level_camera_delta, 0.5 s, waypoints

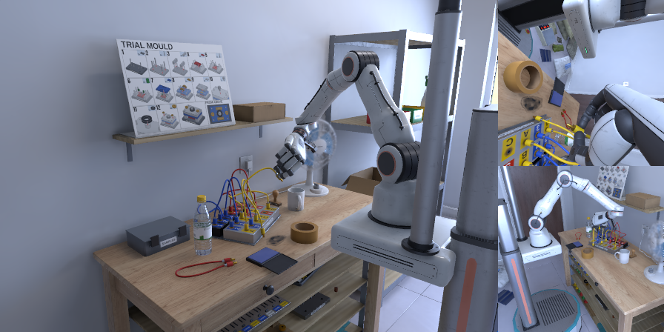R 109 409 1419, -71 69 -17, 23 0 -97, 0, tips 26 51 155, 26 79 158, 9 64 89, -14 61 79, -31 60 72. Base. Camera 641, 0 25 97, 100 0 0

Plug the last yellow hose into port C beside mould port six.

R460530520499531529500t505531481i506471480m500500500r500500500l500500499 B500500500
